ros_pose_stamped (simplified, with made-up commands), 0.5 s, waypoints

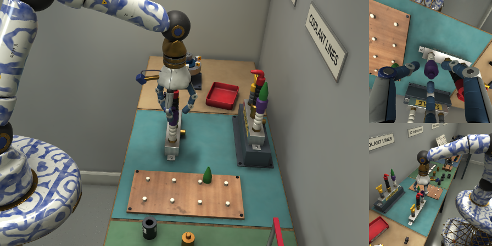R 440 276 149, 1 0 -100, 9 100 0, 52, tips 0 -34 146, 30 17 147, -29 17 146. Base. Camera 573 -573 760, -9 79 -61, 99 15 4
pose: {position: {x: 0.4405, y: 0.2759, z: 0.1486}, orientation: {x: 0.045, y: 0.999, z: -0.002, w: 0.005}}
gripper: {position: 0.0517}
thumb: {thumb_x: 0.0000, thumb_y: -0.0338, thumb_z: 0.1461}
index: {index_x: 0.0297, index_y: 0.0168, index_z: 0.1465}
middle: {middle_x: -0.0290, middle_y: 0.0170, middle_z: 0.1464}
base: {forward: 0.0000, left: 0.0000, turn_left: 0.000}

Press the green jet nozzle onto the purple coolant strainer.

pose: {position: {x: 0.5101, y: 0.2086, z: 0.1698}, orientation: {x: -0.032, y: 0.999, z: -0.001, w: 0.004}}
gripper: {position: 0.0509}
thumb: {thumb_x: 0.0000, thumb_y: -0.0337, thumb_z: 0.1460}
index: {index_x: 0.0292, index_y: 0.0164, index_z: 0.1464}
middle: {middle_x: -0.0284, middle_y: 0.0168, middle_z: 0.1463}
base: {forward: -0.0001, left: -0.0001, turn_left: 0.000}
